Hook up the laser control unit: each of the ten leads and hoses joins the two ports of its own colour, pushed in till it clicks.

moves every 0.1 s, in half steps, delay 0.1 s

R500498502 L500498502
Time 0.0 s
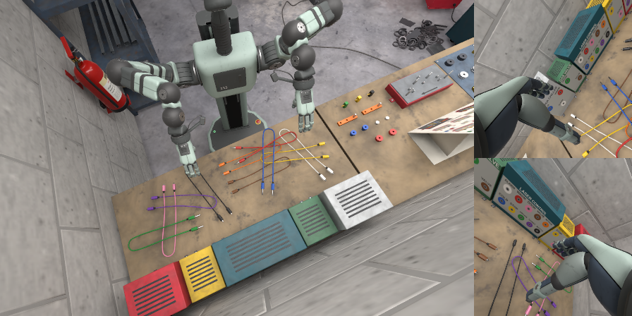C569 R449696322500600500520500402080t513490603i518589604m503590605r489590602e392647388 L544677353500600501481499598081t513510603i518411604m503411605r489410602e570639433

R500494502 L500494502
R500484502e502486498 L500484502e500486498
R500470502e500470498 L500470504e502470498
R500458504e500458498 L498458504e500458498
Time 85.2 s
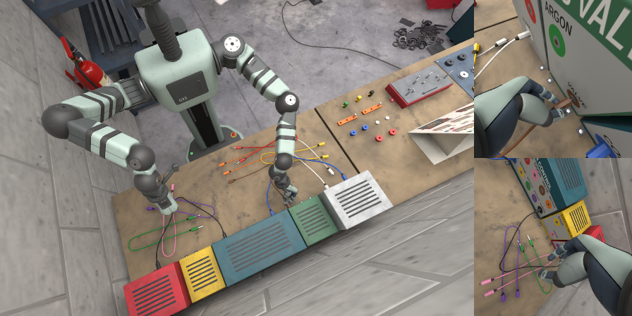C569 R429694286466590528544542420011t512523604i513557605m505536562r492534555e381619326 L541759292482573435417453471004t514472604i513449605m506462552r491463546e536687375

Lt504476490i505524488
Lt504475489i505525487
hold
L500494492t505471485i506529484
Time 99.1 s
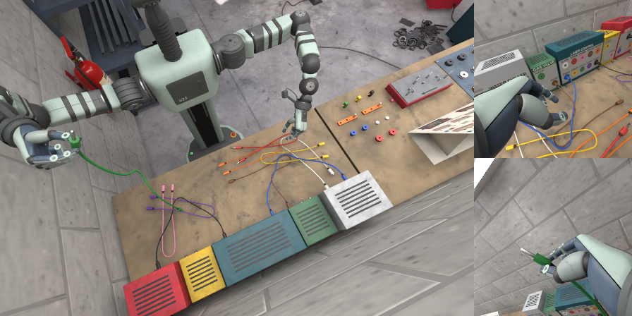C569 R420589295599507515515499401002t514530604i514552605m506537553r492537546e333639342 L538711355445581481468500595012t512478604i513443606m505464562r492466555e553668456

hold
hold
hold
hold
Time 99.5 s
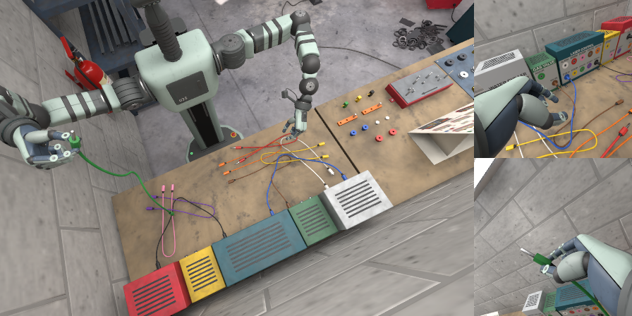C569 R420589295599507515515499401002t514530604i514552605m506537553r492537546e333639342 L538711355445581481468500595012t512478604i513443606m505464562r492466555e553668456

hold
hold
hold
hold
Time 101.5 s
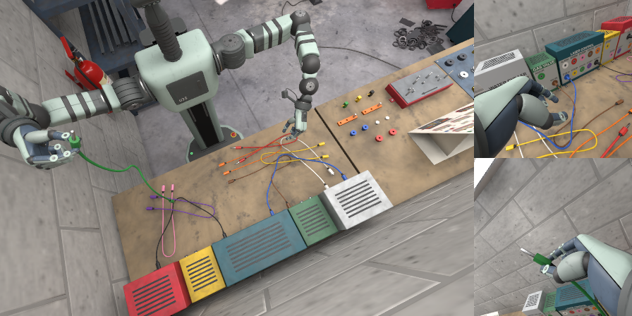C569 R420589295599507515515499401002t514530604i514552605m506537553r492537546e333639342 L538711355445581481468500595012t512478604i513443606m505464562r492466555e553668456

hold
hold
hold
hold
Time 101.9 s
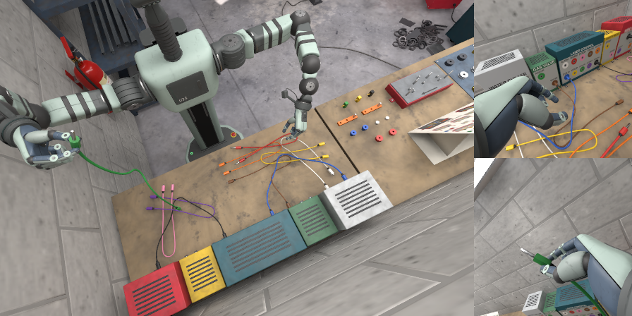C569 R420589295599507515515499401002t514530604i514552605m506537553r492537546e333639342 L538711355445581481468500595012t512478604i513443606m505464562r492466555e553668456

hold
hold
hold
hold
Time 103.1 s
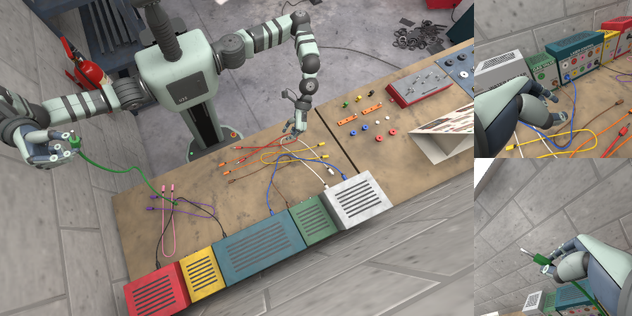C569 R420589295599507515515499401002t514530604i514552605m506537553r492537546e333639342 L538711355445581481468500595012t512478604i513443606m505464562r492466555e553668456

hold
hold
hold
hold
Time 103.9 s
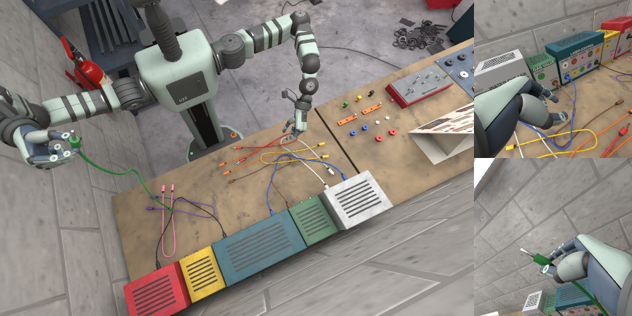C569 R420589295599507515515499401002t514530604i514552605m506537553r492537546e333639342 L538711355445581481468500595012t512478604i513443606m505464562r492466555e553668456

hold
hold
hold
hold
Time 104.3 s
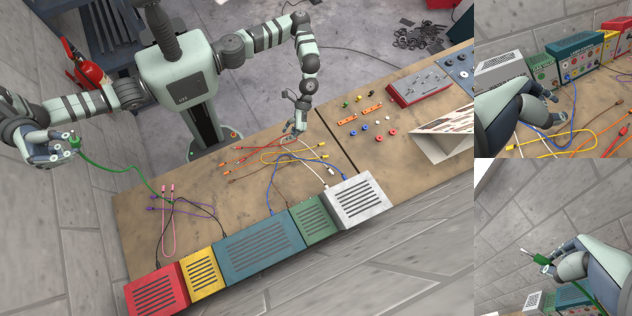C569 R420589295599507515515499401002t514530604i514552605m506537553r492537546e333639342 L538711355445581481468500595012t512478604i513443606m505464562r492466555e553668456

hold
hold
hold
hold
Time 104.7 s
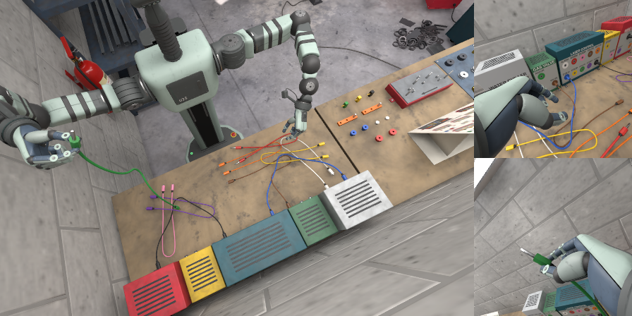C569 R420589295599507515515499401002t514530604i514552605m506537553r492537546e333639342 L538711355445581481468500595012t512478604i513443606m505464562r492466555e553668456

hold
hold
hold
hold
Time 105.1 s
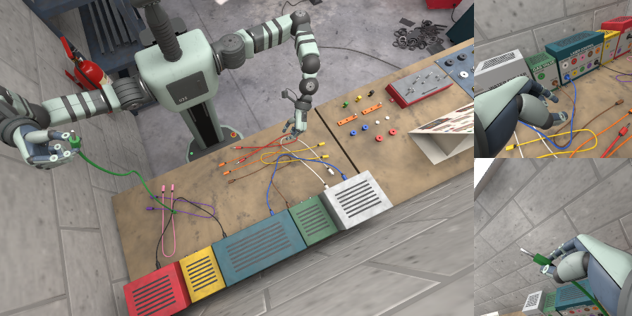C569 R420589295599507515515499401002t514530604i514552605m506537553r492537546e333639342 L538711355445581481468500595012t512478604i513443606m505464562r492466555e553668456

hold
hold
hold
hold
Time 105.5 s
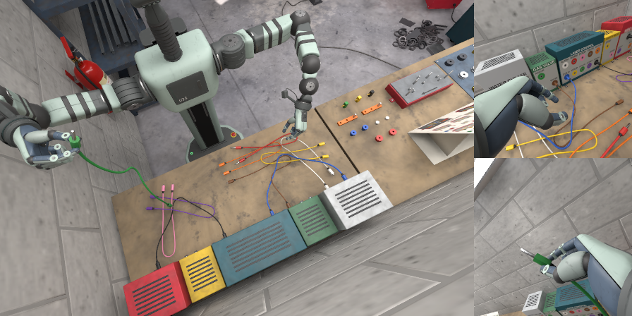C569 R420589295599507515515499401002t514530604i514552605m506537553r492537546e333639342 L538711355445581481468500595012t512478604i513443606m505464562r492466555e553668456

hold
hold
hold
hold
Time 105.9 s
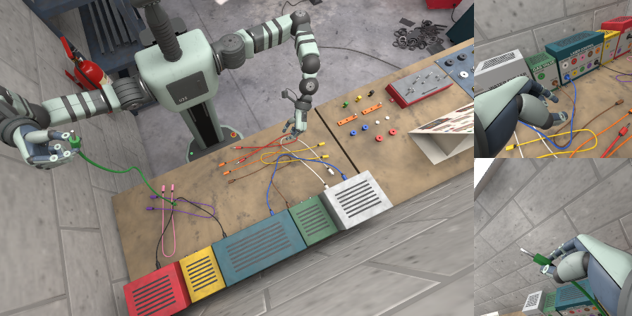C569 R420589295599507515515499401002t514530604i514552605m506537553r492537546e333639342 L538711355445581481468500595012t512478604i513443606m505464562r492466555e553668456

B503505500
B509516500
B516528500
B522538500
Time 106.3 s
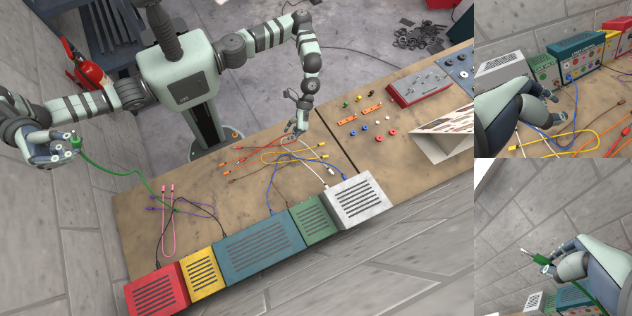C569 R425589294599506515515499401002t514530604i514552605m506537553r492537546e340638341 L543710354445581481468501595012t512478604i513443606m505464562r492466555e560668455

B527546501
Rt502524489i504476488 B530552501
Rt501516494i502483493m500501499 B530553501
Rt501512496i502487496 B529552500
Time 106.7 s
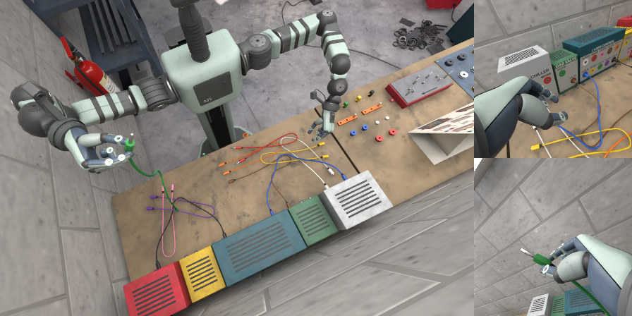C569 R454590291599507516516500401002t513530604i513552605m506538553r492537546e365638338 L571712351444581481467500595012t512478604i513443606m505464562r492466555e585668453

Ri502487496 B527548500
B523541500
B518531501
B512521500
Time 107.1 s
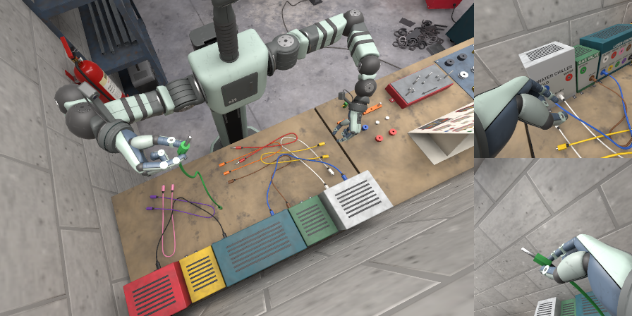C569 R475589290599507516516499401003t513529604i513553605m506538552r492537546e386639337 L592712350444581481467500595012t512478604i513443606m505464562r492466555e605668451

B506509500
Rt502515494i503484494
Rt502518493i503481493
Rt502520492i504479491
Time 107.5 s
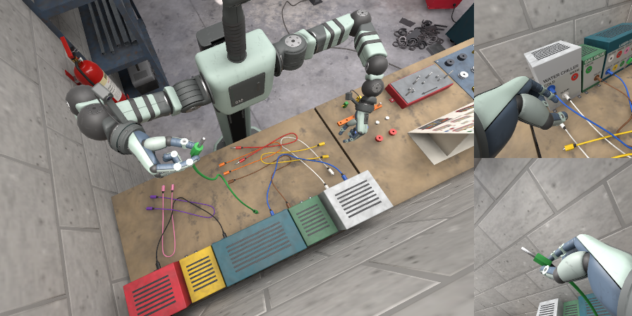C569 R475589289599506516516499401003t513530604i513552605m506538552r492537546e388639336 L593711349445581481468500595012t512478604i513443606m505464562r492466555e608668451

Rt503523490i505477489
Rt502522491i504478490
Rt501514495i502486495
Rt501512496i502488496
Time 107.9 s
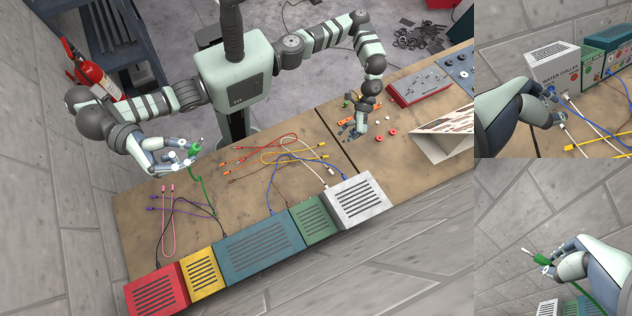C569 R477590289599507516516500401003t513529604i514552605m506538552r492537546e389638336 L594711349444581481467500595012t512478604i513443606m505464562r492466555e608668451

hold
hold
hold
hold
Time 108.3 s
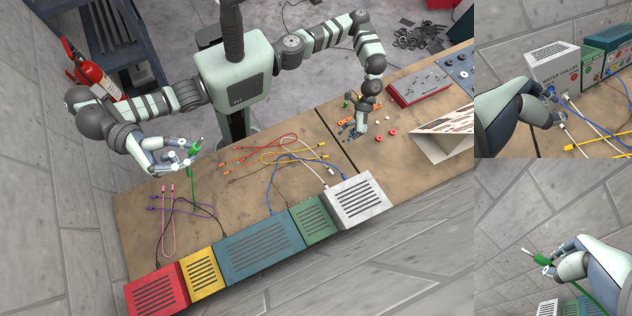C569 R476589289599507516516499401003t513529604i513552605m506538552r492537546e389639336 L594711349445581481467500595012t512478604i513443606m505464562r492466555e608668451

hold
hold
hold
hold
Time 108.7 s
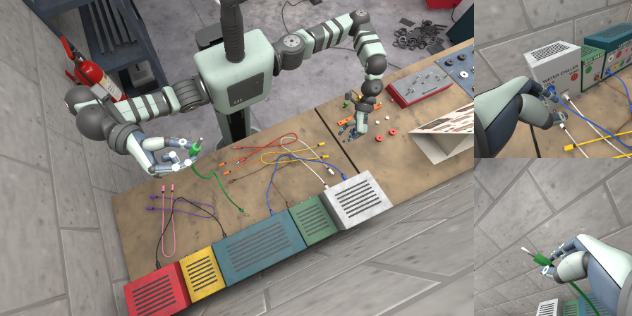C569 R476590289599507516516499401003t513529604i513552605m506538552r492537546e389639336 L594711349445581481467500595012t512478604i513443606m505464562r492466555e608668451

hold
hold
R506508510502496500500
R511518520504490500500
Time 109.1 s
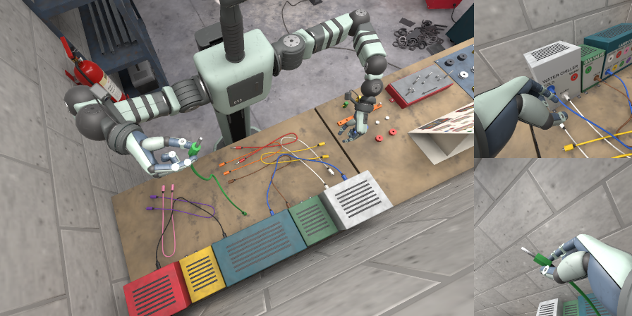C569 R477590290598506517517500401003t513529604i513552605m506538552r492537546e389639336 L594711349445581481467500595012t512478604i513443606m505464562r492466555e608668451

R521530533508478502500
R529542543512466504500
R537556549518450506500
R541564551524438507500
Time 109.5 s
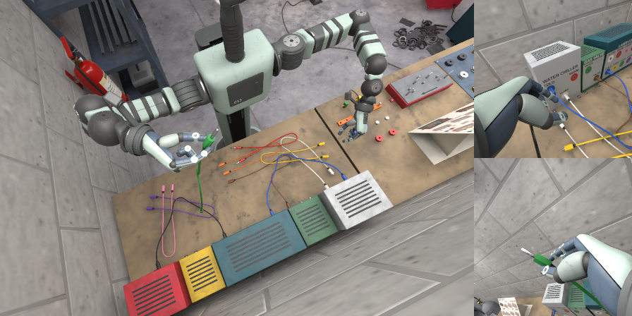C569 R483599299591507541540510409003t513529604i513552605m506538552r492537546e388643334 L594711349445581481467500595012t512478604i513443606m505464562r492466555e608668451

R541572545526434509500t502516494i503485494
R537578537524434511500t502519493i503482493
R533586533522436513500t503521492i504480492
R531594529520442512500t503524490i504477490
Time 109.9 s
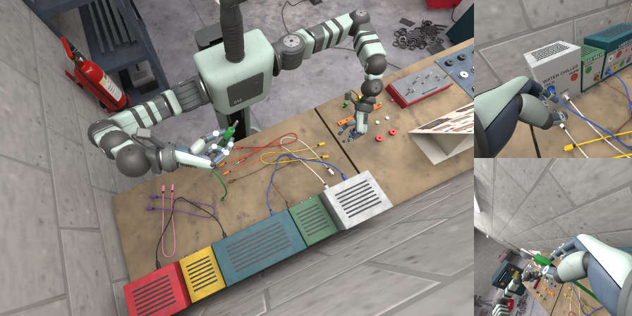C569 R490616308561502579576529441003t513530604i516552605m506538552r492537546e392647327 L594711349445581481467500595012t512478604i513443606m505464562r492466555e608668451

R531600527514456508500t503526488i502475488
R531602525508472506500t506522490
R537604523504486504500t509514495i499484494
R544604517t510512496i500488496
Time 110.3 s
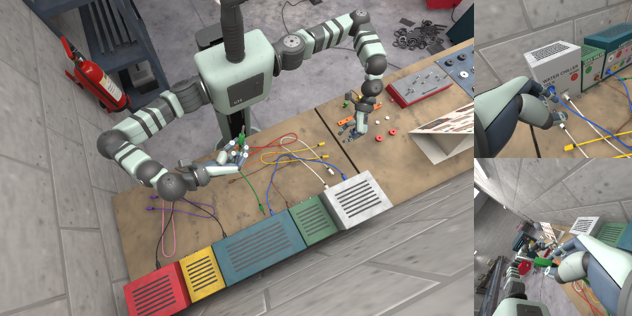C569 R497638313541498591585537463002t510530604i514551605m506538552r492537546e396652322 L594711349445581481467500595012t512478604i513443606m505464562r492466555e608668451

R550604509498506504500e512522482
R554600503496516510500t504513495i501488496
R556598501494528518500t501516494i502485495
R556598503493538524500t500518493i503483494
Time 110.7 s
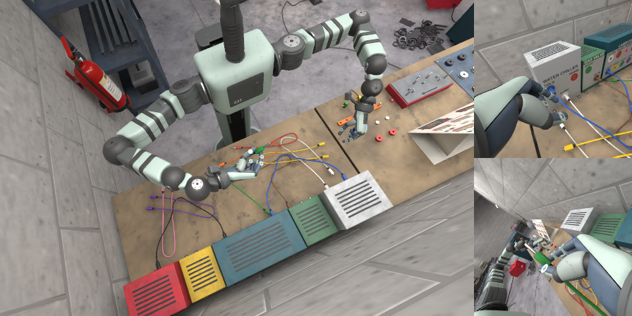C569 R509661314550503586578542453003t517530604i513552605m506538552r492537546e399655319 L594711349445581481467500595012t512478604i513443606m505464562r492466555e608668451

R552596503493548528500t500520492i504480492
R552596503493554532500t500523490i504477490
R552594501495556532500t501525488i503474487
R554596499499556534500t503526488i499473486e571480462
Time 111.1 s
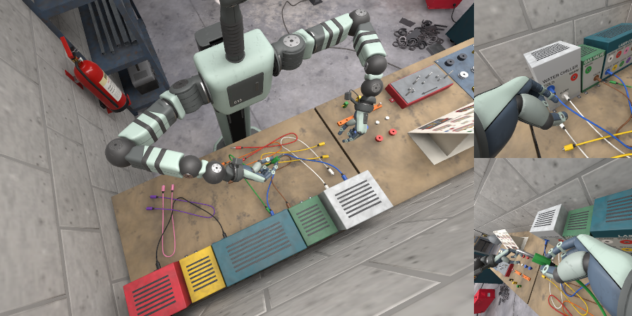C569 R522683314576520562545553428002t512531604i517552606m506538552r492537546e404652315 L594711349445581481467500595012t512478604i513443606m505464562r492466555e608668451

R556598499503558534500t506526488e601478453
R558596497507558532500e633472453
R556594497511558530500e661466466
R556596497515560530500
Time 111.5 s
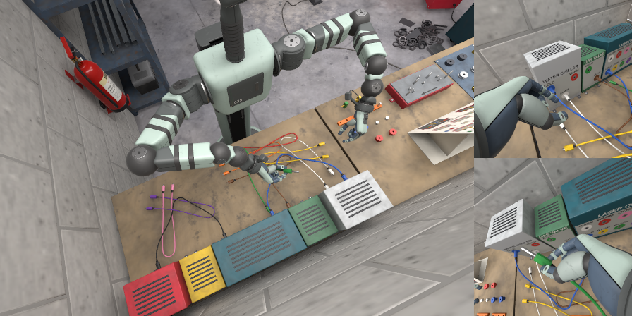C569 R535705312588539529498563422002t514530604i514552605m506538552r492537546e431647306 L594711349445581481467500595012t512478604i513443606m505464562r492466555e608668451

R554594495519560530500
R550588493521560527500
R542584493523560525500
R536574491525556521500
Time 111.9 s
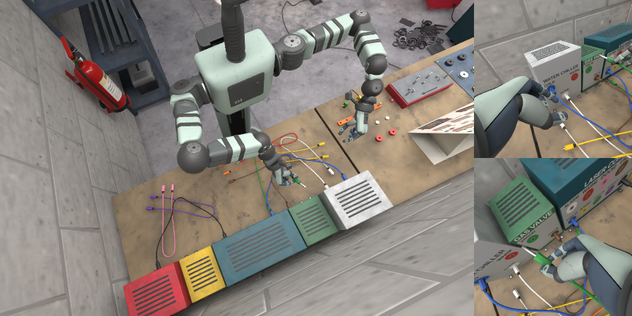C569 R546726310583555497453568444002t514530604i514552605m506538552r492537546e467647309 L594711349444581481467500595012t512478604i513443606m505464562r492466555e608668451

R528560491522546515500
R520548491518534510500t504524489i504477489
R510530492512522506500t503516494i502485494
R502516496506512502500t503512496i502488496
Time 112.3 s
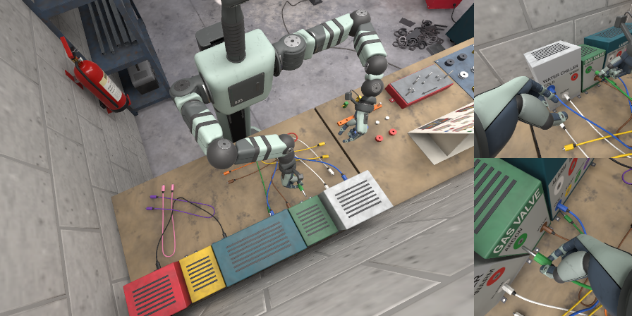C569 R551737307575564484435569469002t514530604i513552605m506538552r492537546e480654313 L594711349445581481467500595012t512478604i513443606m505464562r492466555e608668451

R500506500i502488496
Rt502512496
Rt501513496
hold
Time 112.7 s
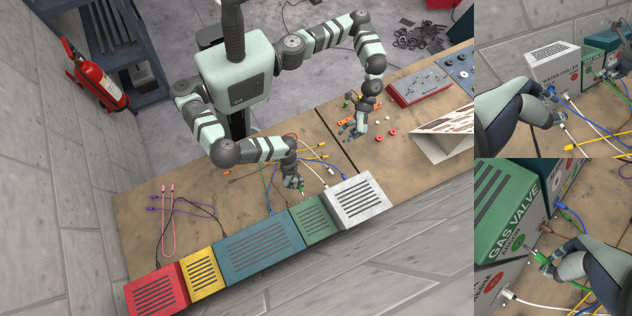C569 R552738307575564483434569470003t515529605i513552605m506538552r492537546e481655313 L594711349445581481467500595012t512478604i513443606m505464562r492466555e608668451

hold
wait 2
R496498500
hold
hold
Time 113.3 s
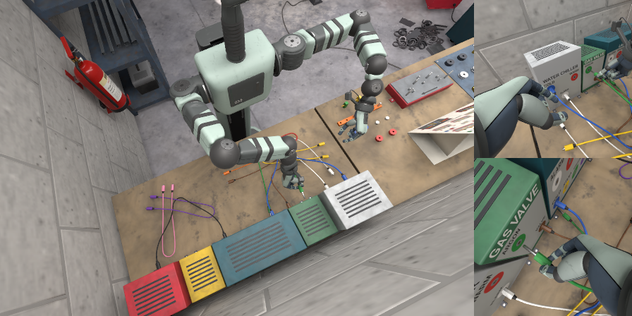C569 R552738307575564483434569470003t515529605i513552605m506538552r492537546e481655313 L594711349444581481467500595012t512478604i513443606m505464562r492466555e608668451

R498498500
hold
R498498500
R500500498t500513495
R500502494
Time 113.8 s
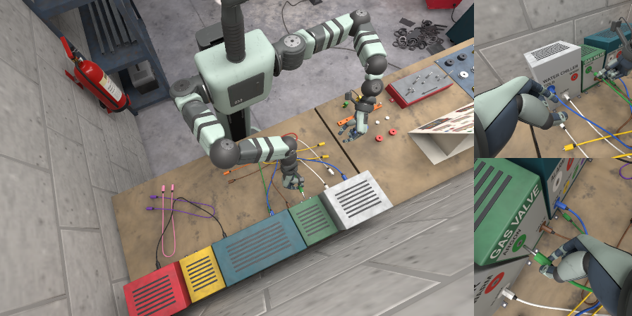C569 R552738306575564483434569470003t514529605i513552605m506538552r492537546e481655313 L594711349444581481467500595012t512478604i513443606m505464562r492466555e608668451

R500502494
R500500494
R500498494
R500498494
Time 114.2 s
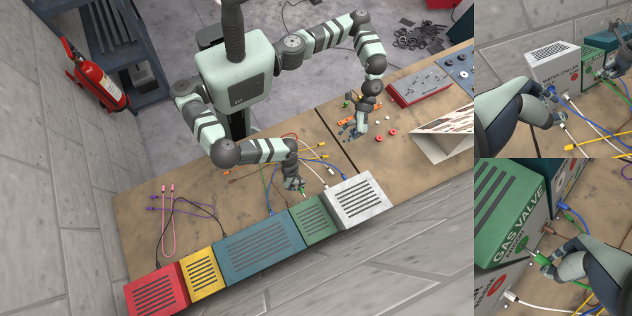C569 R553738304575564483434569470003t513530604i513552605m506538552r492537546e481656313 L594711349444581481467500595012t512478604i513443606m505464562r492466555e608668451

R500498494
R498498494
R494496492
R494496490
